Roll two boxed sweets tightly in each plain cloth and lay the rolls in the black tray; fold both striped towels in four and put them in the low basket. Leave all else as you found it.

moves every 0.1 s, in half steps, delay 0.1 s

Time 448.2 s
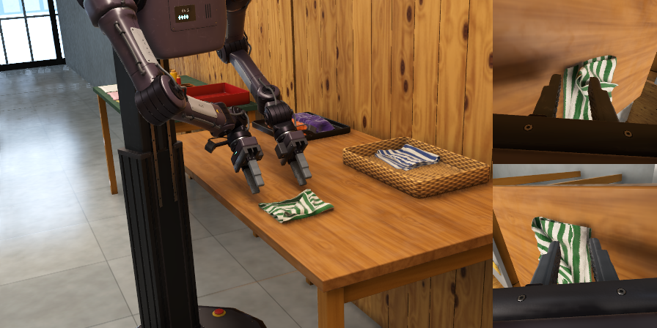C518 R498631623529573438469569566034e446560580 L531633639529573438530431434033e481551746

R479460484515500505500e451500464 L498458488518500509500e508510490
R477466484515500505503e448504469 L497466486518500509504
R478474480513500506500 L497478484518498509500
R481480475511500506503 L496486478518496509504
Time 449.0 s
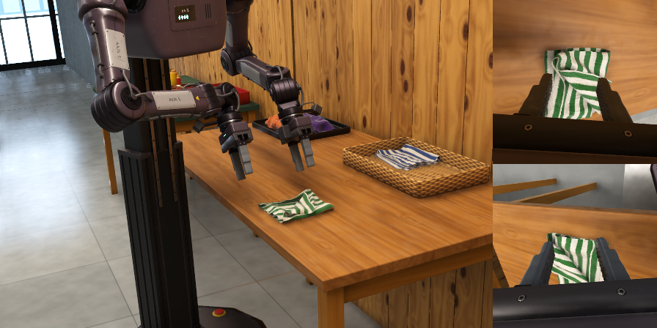C518 R490619613522586454463550578049e424560567 L531622631520590462542457420052e485562734

R482488448511494506500 L498494458518486511500
R484488446511494504503 L496494458519486513504
R484490444511494504500 L497496462519488513500
R485490442509494506503 L497498464518488511500
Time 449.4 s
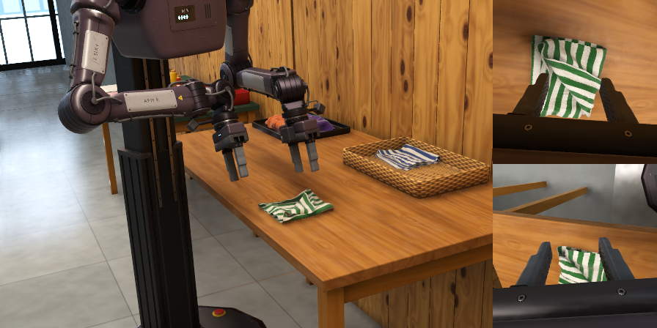C518 R487617603519591462458542580055e406559566 L531621623516596475552471420060e485570715

R487490441509494506500 L499502470518488511500
R489490439509494504503 L499506472517488513504
R489492437509496504500 L497512472515488514500
R489492439509496504503 L497516472515488514500
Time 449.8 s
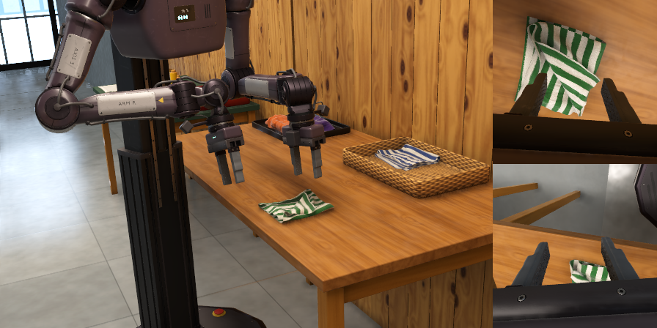C518 R484615588516595472452532581061e388562580 L531622614506599492563490423064e487573698

R487492441509494506500 L497520474515488514500
R490492445507494505503 L497524474515488514504
R491494449507496505500 L498524476515490514500
R493494452507496505503 L498522478512490512500
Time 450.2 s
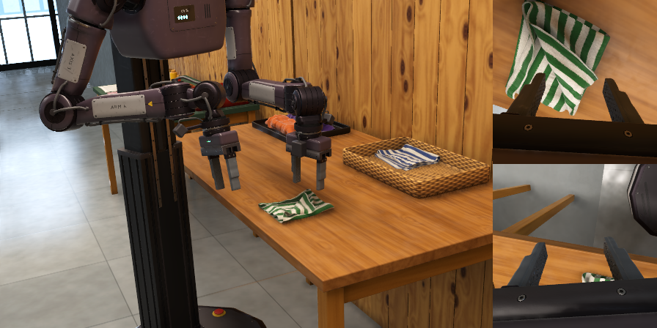C518 R481614576513597479448525582067e386568604 L530626608497600502569504428068e490573685

R492492459507496505500 L498520480510490510500
R492492467505496503500 L497516484510492508500
R495494483502498502500 L497508492505496505500
L498500498500498502503
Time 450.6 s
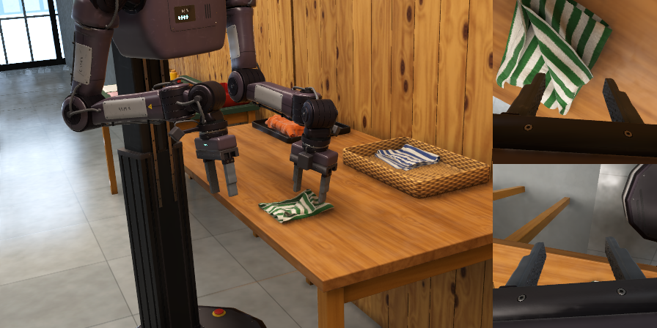C518 R479612565510598486444518581070e395571615 L530631602487598512574518435068e493571675

hold
hold
hold
L500500502
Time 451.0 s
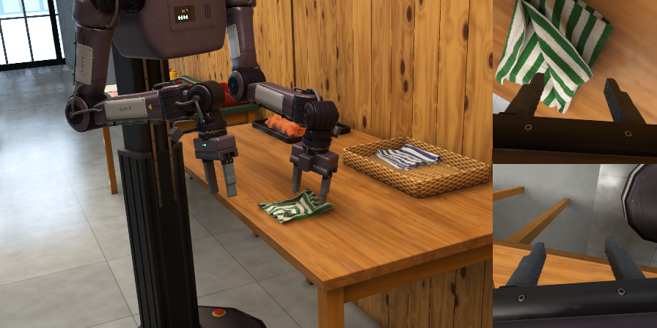C518 R479612564510598486444517581070e395571615 L529631602485598512574519436071e493571674

hold
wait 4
R501500504 L499500504
L501500506
L501498504
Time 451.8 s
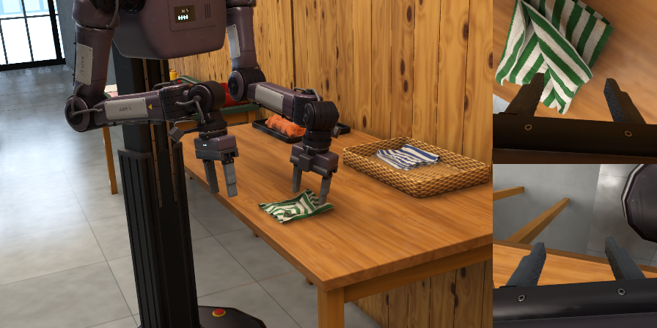C518 R479612564510598486444517581070e395571615 L530632602486598512574519435071e493571674

hold
hold
L498504502
L496512501
L496516501
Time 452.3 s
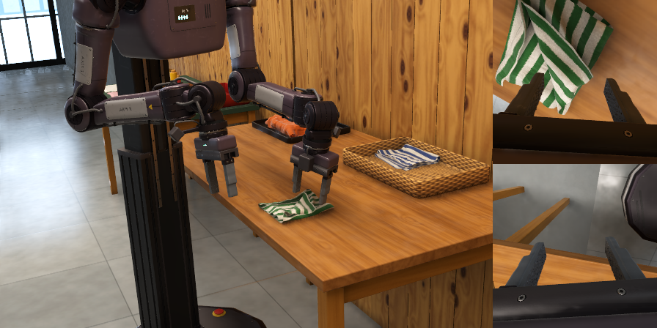C518 R480612564510598486444517581070e395571615 L530632602485598512574519435071e493571674

L496516501
L494514503
L496514503
L496514503
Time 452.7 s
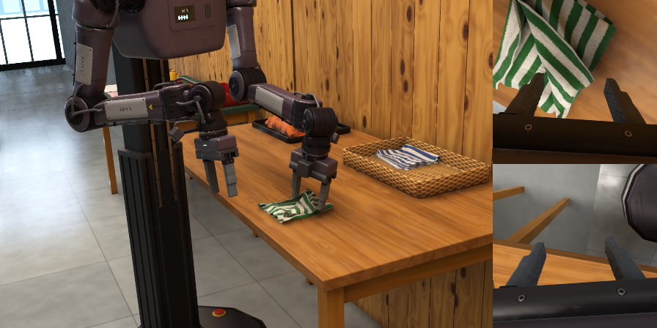C518 R480612564510598486444517581070e395571615 L529635602485598513574519435071e494571674

L496512503
L495508505
L495504505
L495502505
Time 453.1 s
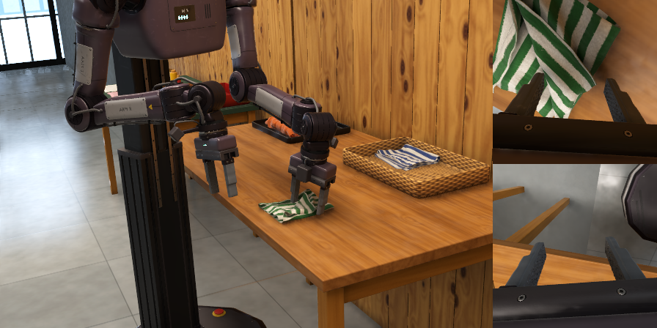C518 R480612564510598486444517581070e395571615 L528639603486598512574519435071e494571675

L495500507
L493498507
L493498507
L493498507
